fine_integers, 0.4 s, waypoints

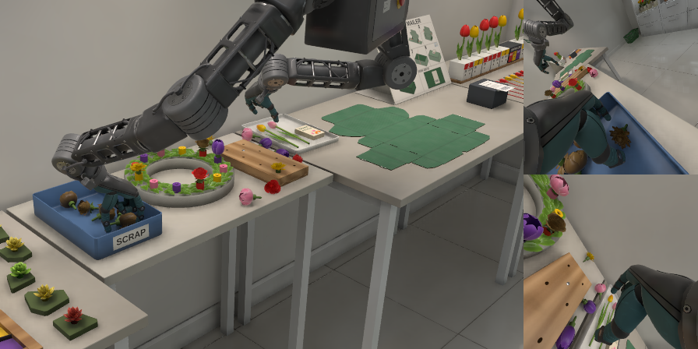R 314 -213 146, -15 -48 -87, 95 -30 0, 47, tips 15 4 125, 15 89 125, 6 44 75, -10 41 66. L 393 384 41, 0 -1 -100, 50 87 -1, 41, tips 15 -9 124, 15 -85 125, 6 -44 74, -10 -40 66. Base. Camera -508 1560 866, 38 -82 -43, -90 -44 4
31353,-21308,14617,22328,16355,-5938,4736,1525,399,12457,1546,8884,12539,594,4386,7462,-993,4061,6576,39332,38420,4054,8151,30334,-101,4085,1495,-856,12441,1510,-8486,12545,626,-4396,7374,-977,-4017,6571,0,0,0

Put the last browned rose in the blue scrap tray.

31374,-21307,14599,22328,16355,-5938,4735,1523,409,12459,1549,8902,12539,595,4387,7472,-991,4060,6585,39528,36910,11076,6157,30790,-65,4128,1497,-795,12433,1514,-8507,12545,627,-4397,7386,-977,-4016,6586,-5,0,1
